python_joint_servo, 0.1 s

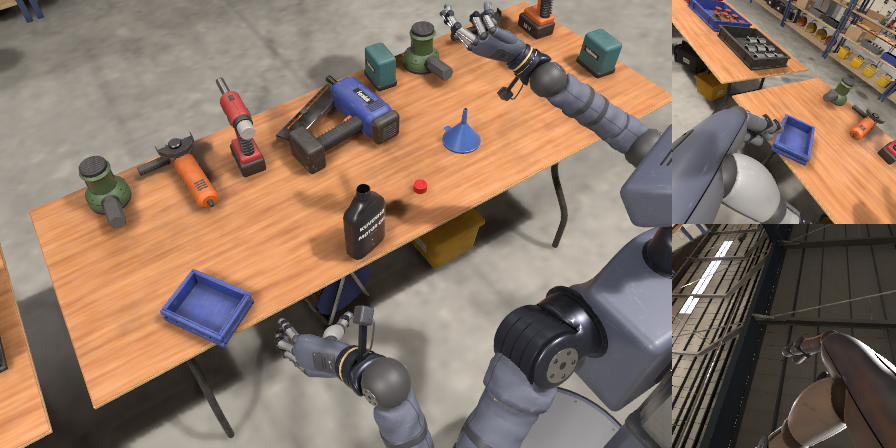R joints 63 30 -41 101 -9 -14 -28, 672 -96 1307, 87 -9 49, -4 97 24, 96, tips 15 -12 123, 24 105 124, 6 106 125, -10 40 66, -22 39 60. L joints -22 37 78 141 67 -89 77, 331 484 1075, 75 -37 -55, -42 -91 4, 96, tips 15 12 123, 21 -106 124, 4 -106 125, -13 -107 122, -28 -104 102. Torso joints 639. Camera -163 666 1992, 56 -28 -78, -51 -86 -6
right.servo_j([1.101, 0.524, -0.712, 1.771, -0.164, -0.252, -0.480])
right.gripper.move(0.096)
right.move_thumb(0.015, -0.012, 0.123)
right.move_index(0.024, 0.105, 0.124)
right.move_middle(0.006, 0.106, 0.125)
right.move_ring(-0.010, 0.040, 0.066)
right.move_little(-0.022, 0.039, 0.060)
left.servo_j([-0.382, 0.649, 1.369, 2.464, 1.161, -1.555, 1.347])
left.gripper.move(0.096)
left.move_thumb(0.015, 0.012, 0.123)
left.move_index(0.021, -0.106, 0.124)
left.move_middle(0.004, -0.106, 0.125)
left.move_ring(-0.013, -0.107, 0.122)
left.move_little(-0.028, -0.104, 0.102)
torso.move(0.639)

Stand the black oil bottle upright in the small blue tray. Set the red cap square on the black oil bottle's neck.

right.servo_j([1.113, 0.506, -0.741, 1.725, 0.100, -0.460, -0.351])
right.move_middle(0.005, 0.106, 0.125)
right.move_ring(-0.010, 0.040, 0.067)
right.move_little(-0.021, 0.039, 0.060)
left.servo_j([-0.382, 0.646, 1.368, 2.464, 1.161, -1.554, 1.345])
